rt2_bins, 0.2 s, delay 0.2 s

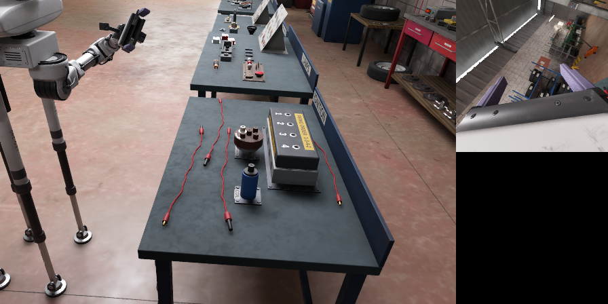R 608 -100 1245, 49 -81 33, -32 -51 -80, 110. Base. Camera 915 -1201 1502, 0 85 -53, 100 4 6

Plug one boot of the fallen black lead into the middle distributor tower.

0 125 131 126 152 128 152 0 128 128 128
